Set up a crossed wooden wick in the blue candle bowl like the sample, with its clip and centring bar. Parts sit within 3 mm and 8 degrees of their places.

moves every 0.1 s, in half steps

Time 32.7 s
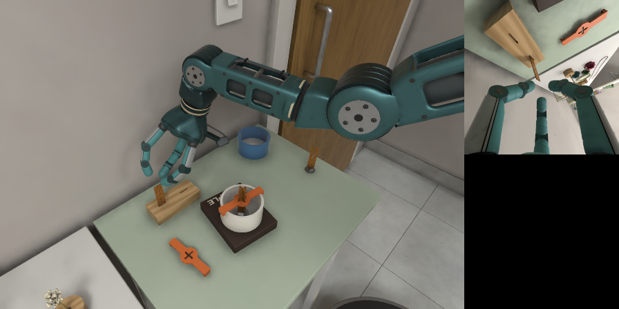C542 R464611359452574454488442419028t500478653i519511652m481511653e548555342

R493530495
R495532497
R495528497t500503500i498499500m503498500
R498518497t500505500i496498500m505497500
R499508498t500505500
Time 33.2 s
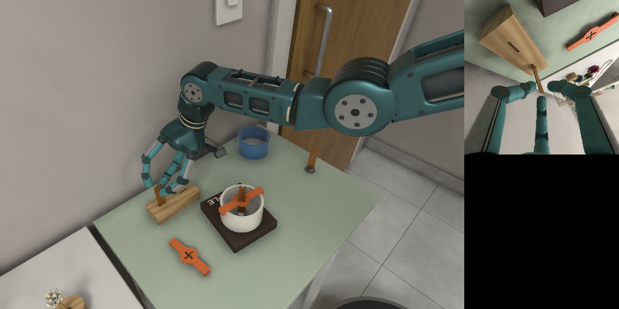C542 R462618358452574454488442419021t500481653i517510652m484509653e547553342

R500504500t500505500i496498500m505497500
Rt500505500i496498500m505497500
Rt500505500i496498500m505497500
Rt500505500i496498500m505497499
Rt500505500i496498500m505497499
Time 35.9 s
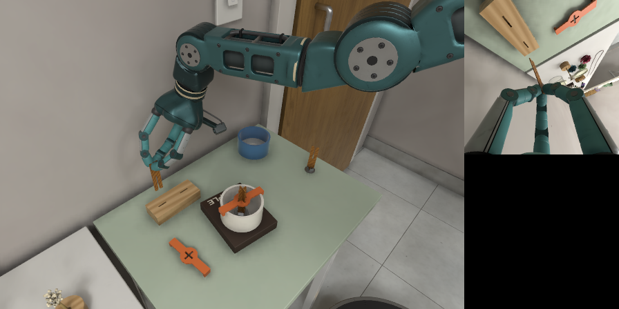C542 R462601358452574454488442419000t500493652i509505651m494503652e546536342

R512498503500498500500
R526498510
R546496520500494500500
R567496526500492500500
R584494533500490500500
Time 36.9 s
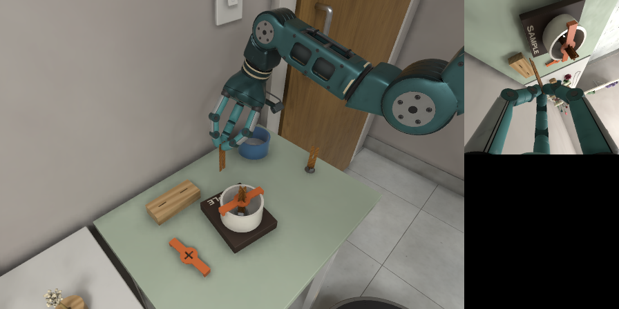C542 R499598372458574448499443418000t500493652i509505651m494503652e571555344

R598494540499488498500
R599494539500488500500
R601494540500488500500
R601494540499490498500
R599494542500490500500
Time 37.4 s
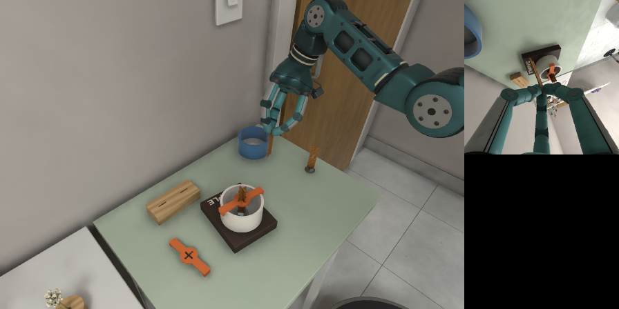C542 R526596383464574444507442419000t500493652i509505651m494503652e584559348

R599494539500488500500
R595496537502488499500
R587500536500490497500
R571504528499492498500
R552508520500494500500
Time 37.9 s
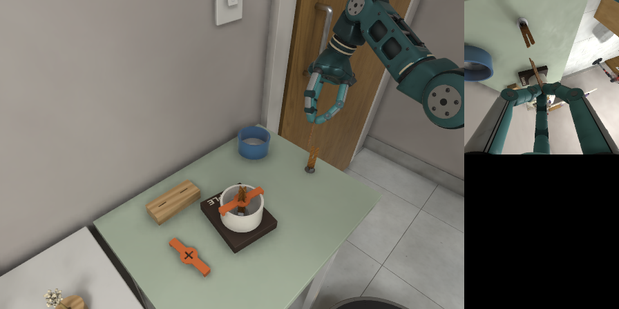C542 R550596392469574441515442420000t500493652i509505651m494503652e593559352

R529510510500496500500
R511508504
R501504502
hold
R500500500
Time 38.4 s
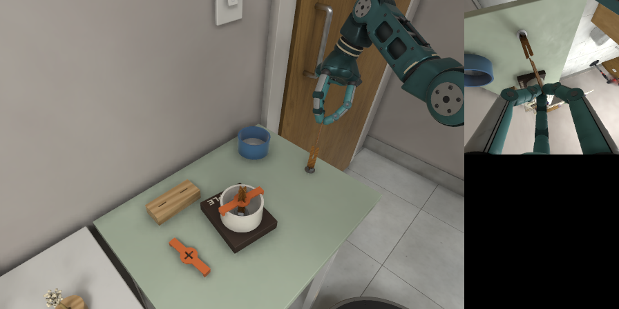C542 R554598394470574440516442420000t500493652i509505651m494503652e595559353

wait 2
R500502500
R500506500
R498512501
R498516501500502497500
R498520501
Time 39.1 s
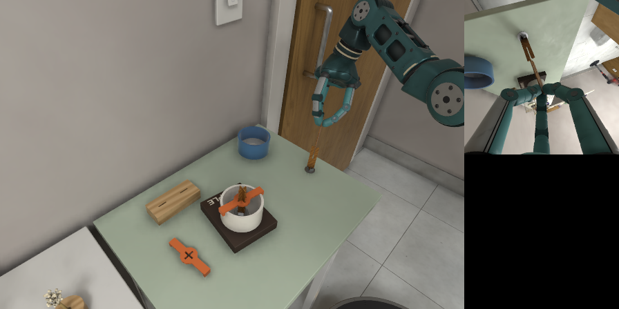C542 R554600394470574440515442420000t500493652i509505651m494503652e595559353

R500524500
R499528498
R500532500
R500532500
R500528500499500498500
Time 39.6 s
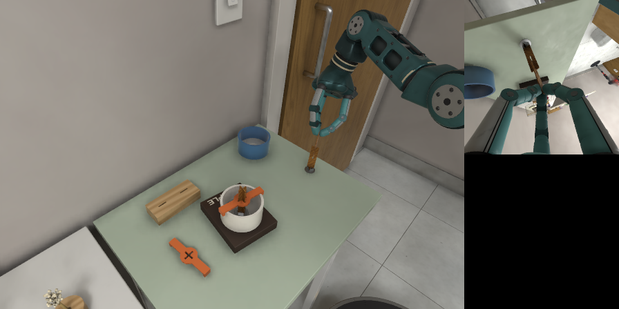C542 R554607394471575440515442420000t500493652i509505651m494503652e595559352

R500524500
R500520500
R500520500
R500520500
R500514500
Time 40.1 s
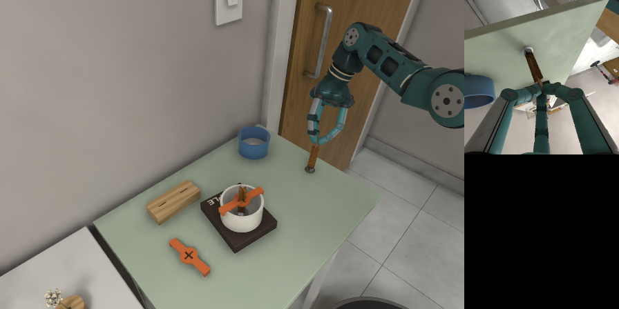C542 R554614394471574440514441421000t500493652i509505651m494503652e595559352

R500508500
R500502500t500503497i495497496m505497496
R500498500t500493500i503502499m495503499
R500496500t500487501i509505501m488507501
Rt500488502i509505502m488507502
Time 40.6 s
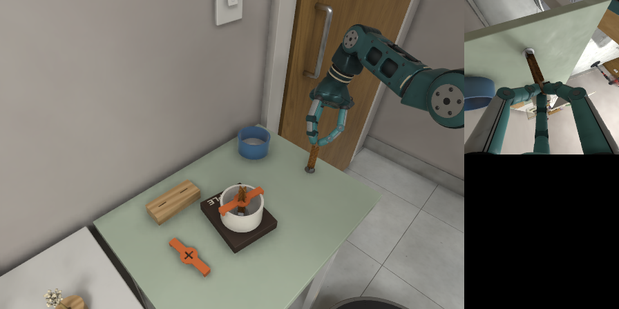C542 R554614394471574440514441420005t500489651i511506651m492505651e595559352

Rt500492501
hold
hold
R500498500500504500500
R502496499499508498500
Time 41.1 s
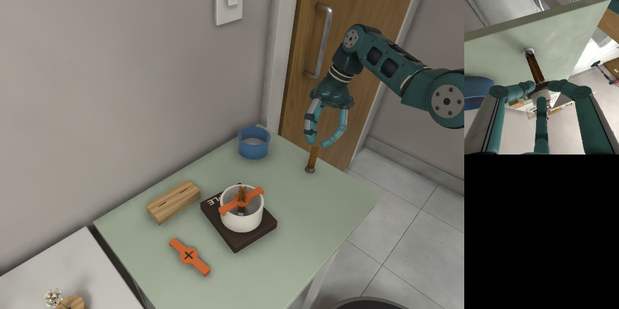C542 R554614394470574440514441420026t500478653i518511653m481511653e595559352

R503496498499516496500
R503494500498524494500
R504490499497530492500
R504490499497532490500
R504492499496534488500
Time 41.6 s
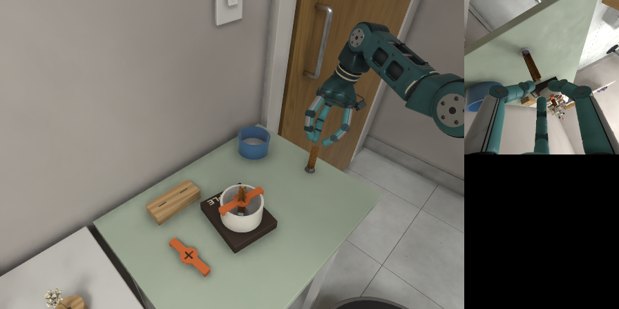C542 R555612394463575445495439421026t500478653i519511653m481511653e596561348

R504494499495534491500
R506500498495534491500
R504502499495534491500
R503502498495534491500
R503504498496536488500
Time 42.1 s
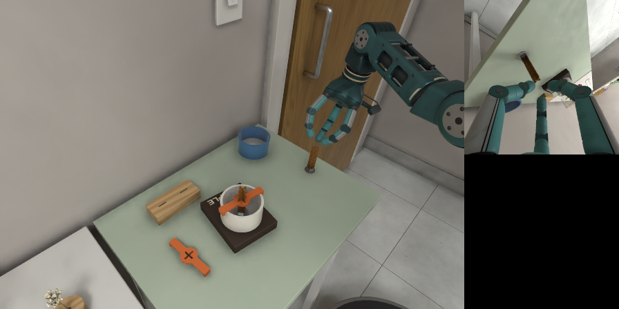C542 R556612394453577457462438431026t500478653i519511653m481511653e597563344

R504504499496536488500
R503504498495534491500
R503502498495534491500
R503500498497534490500
R504498499497534490500
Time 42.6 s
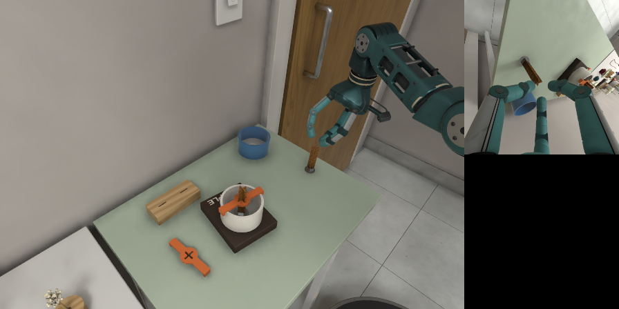C542 R557613394449580469438441448026t500478653i519511653m481511653e598565341

R506500498495534491500
R503498498495530491500
R502498499497526492500
R500498500498518494500
R502500499498512497500
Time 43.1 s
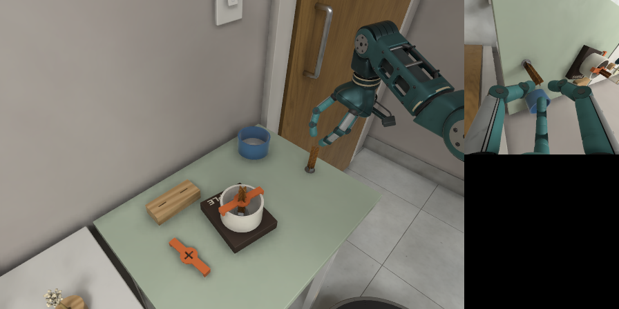C542 R558612394449584482422445471026t500478653i519511653m481511653e597566339

hold
hold
hold
R499506498
R497512500
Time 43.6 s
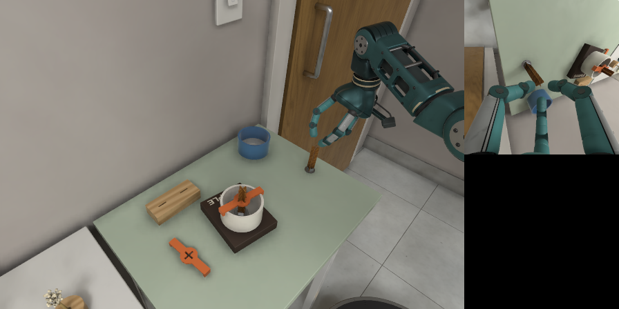C542 R558613394448584482421445473026t500478653i519511653m481511653e597566339

R496520498500502500500
R493526498
R495528497
R496524498t500503500i497498500m503498500
R499516498t500505500i495497500m505497500
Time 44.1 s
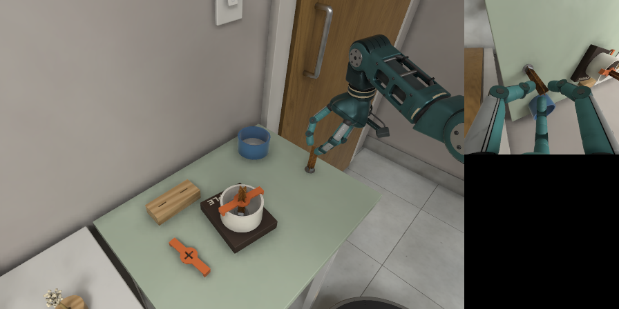C542 R556620393448584483420445474023t500480653i517510653m483510653e597566338

R499510498t500505500
Rt500505500i495497500m505497500
Rt500505500i495497500m505497500
Rt500505500i495497500m505497500
Rt500505500i495497499m506497499
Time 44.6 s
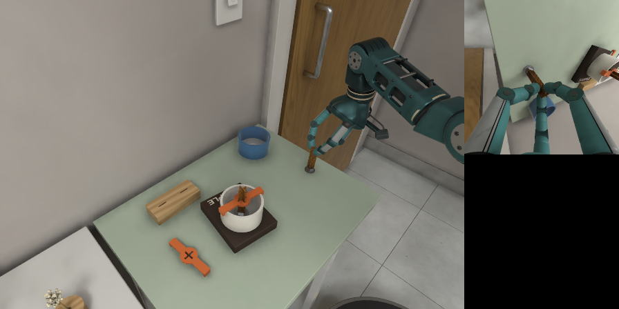C542 R556620393448584483420445474008t500488653i511506654m489506654e597566338

Rt500505500i498499499m502499499
Rt500505500
Rt500505500
Rt500502498i493496497m507496497
Rt500504496i489494494m512493494
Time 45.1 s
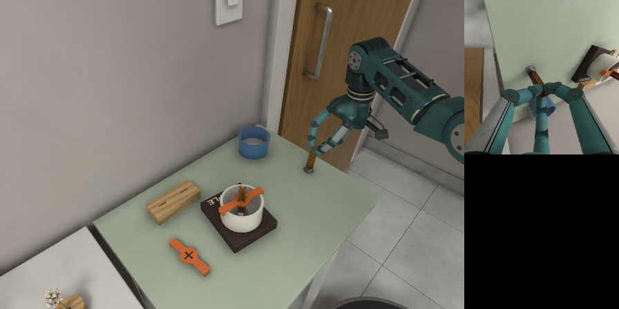C542 R556620393448584483420446474004t500493652i510506653m490506653e597566338

Rt500507495i486492492m515492492
hold
Rm513493493
Rt500505498i487493493
R500496500i487493493
R500490500i487493493
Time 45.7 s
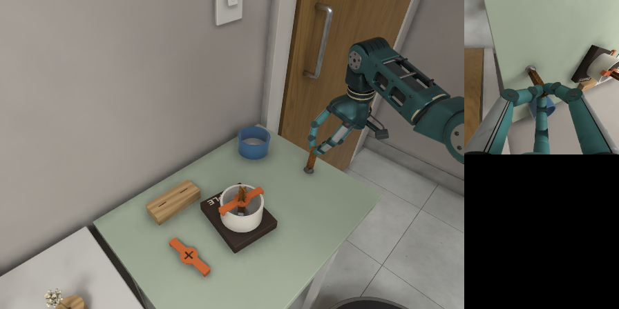C542 R556620393448584483420446474002t500494651i510506653m490506653e597566338

R498484501500502500500
R496478501
R487470506500506500500
R476466511500510500500
R462464520500518500500t500504497i487494492m514493492
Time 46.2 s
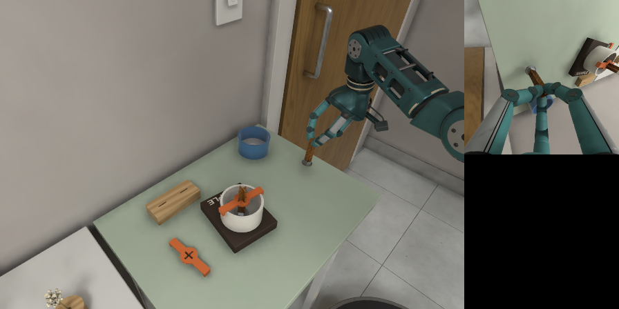C542 R554614394448584485419446477002t500494651i510506653m490506653e596565339

R447462527500524500500i487494493m514493492
R436464532498528501500i487494493m514493492
R429468536498532501500t500504498i487494493m514493492
R426470535500534500500i487494493m514493492
R426474535500534500500i487494493m514494492
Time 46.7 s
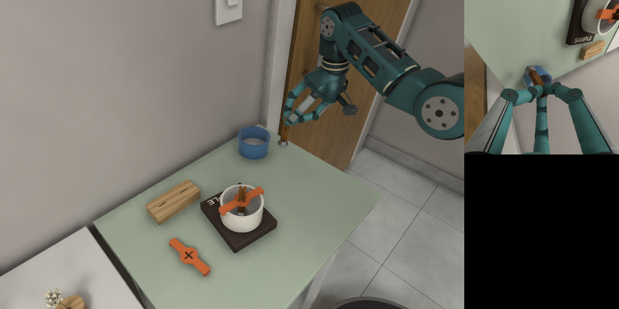C542 R538605402445584498416445497002t500494651i510505653m490506653e586559348

R429484536500532500500i486494493m514494492
R435492534500530500500i486494493m514494492
R445502528500526500500i486494492m514494491
R459510519500520500500i486494492m514494492
R476512511501512502500i486494492m514494492
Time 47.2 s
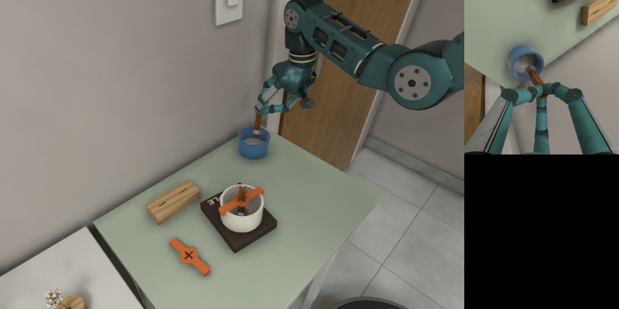C542 R520603412448584513418446521002t500494651i509505653m490506653e576551355

R488508507501506502500t500503499i486494492m515494492
Ri486495492m515494492
Ri486495492m515494492
Ri486495492m515494491
Ri486495492m515494491
R500502500i486495492m515494491
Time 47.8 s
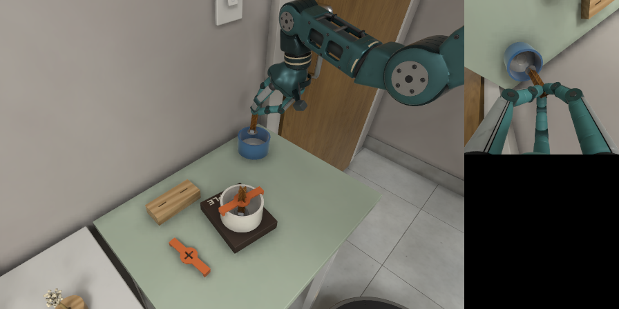C542 R519604413448584515419445523002t500494651i509505653m490506653e575550356

R500508500499500498500i486495492m515494492
R500516500499500496500i486495492m515494492
R500526500501500494500i486495492m515494492
R502538499499500493500i485495492m515494492
R500540497i485495492m515494492
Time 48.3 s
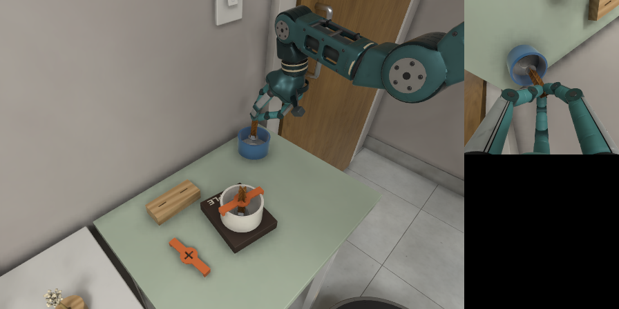C542 R519610413451586514417449523002t500494651i509505653m490506653e573549356

R500536500499500496500i485495492m515494491
R500530500i485495492m515494491
R500522500500500500500i485495492m515494491
R500516500t500502499i485495492m515494491
R501508502i489496494m512495494
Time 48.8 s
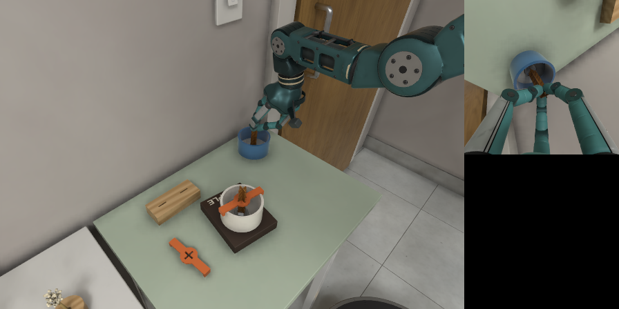C542 R519618413452587514417450523002t500494651i509505653m490506653e572547358

R500504500t500501500i496499498m504498498
R500502500t500499500i501500500m499500500
Ri501501500m499501500
Rt500497500i501501500m499501500
Rt500497500i502501499m498501499
